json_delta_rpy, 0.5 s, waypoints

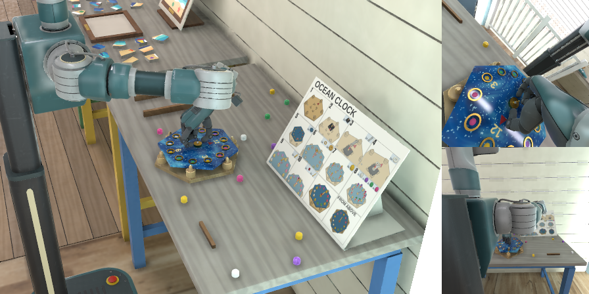R 406 -87 44, 0 2 -100, -98 -20 -1, 17, tips 17 24 107, 17 70 108, 6 43 74, -10 40 66, -21 39 59. Base. Camera -107 -1538 1049, 32 77 -55, 93 -38 0

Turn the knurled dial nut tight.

{"arm": {"position": {"x": -2.3, "y": -1.5, "z": -0.7}, "rotation": {"roll": -0.7, "pitch": 0.3, "yaw": 50.9}, "thumb": {"thumb_x": -0.2, "thumb_y": -0.5, "thumb_z": -0.8}, "index": {"index_x": 0.0, "index_y": 0.0, "index_z": -0.1}, "middle": {"middle_x": 0.0, "middle_y": 0.0, "middle_z": -0.6}, "ring": {"ring_x": -0.1, "ring_y": 0.1, "ring_z": -0.4}, "little": {"little_x": -0.5, "little_y": -0.1, "little_z": -0.5}}, "base": {"forward": -0.1, "left": 0.2, "turn_left": 0.0}}
